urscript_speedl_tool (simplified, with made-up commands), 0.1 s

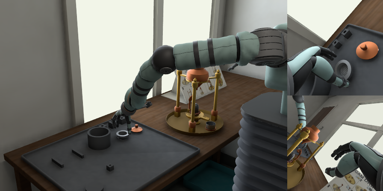R 424 456 1604, -67 72 -20, -72 -69 -7, 33, tips 13 17 104, 20 61 105, 5 62 105. L -91 649 1279, 0 100 0, 71 0 -70, 72, tips 13 3 104, 20 -81 105, 5 -81 105. Base. Camera 698, 0 36 93, 100 0 0

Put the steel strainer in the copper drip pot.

right: speedl(in_tool([0.000, 0.000, 0.000, 0.00, 0.00, 0.00]), a=5)
right: rq_move(151)
right: set_thumb([0.000, 0.000, 0.000])
right: set_index([0.000, 0.000, 0.000])
right: set_middle([0.000, 0.000, 0.000])
left: speedl(in_tool([-0.003, 0.000, 0.032, 0.00, 0.00, 0.00]), a=5)
left: rq_move(27)
left: set_thumb([0.000, 0.000, 0.000])
left: set_index([0.000, 0.000, 0.000])
left: set_middle([0.000, 0.000, 0.000])
set_base([0.000, 0.000, 0.00])
